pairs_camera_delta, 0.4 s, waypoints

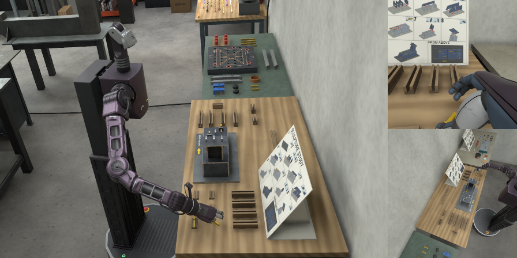R 81 347 1611, 33 36 88, 89 21 -41, 48, tips 12 11 105, 20 73 106, 5 70 105, -8 34 55, -18 32 50. Base. Camera 1246, -7 -83 -56

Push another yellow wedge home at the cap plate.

position x=-2 y=-2 z=+3 rotation rx=-11.8 ry=-18.8 rz=-9.4 grip=-27 thumb thumb_x=+0 thumb_y=+10 thumb_z=+0 index index_x=+0 index_y=-19 index_z=+0 middle middle_x=+0 middle_y=-12 middle_z=+0 ring ring_x=+0 ring_y=+0 ring_z=+0 little little_x=+0 little_y=+0 little_z=+0 | base forward=+0 left=+0 turn_left=+0.0
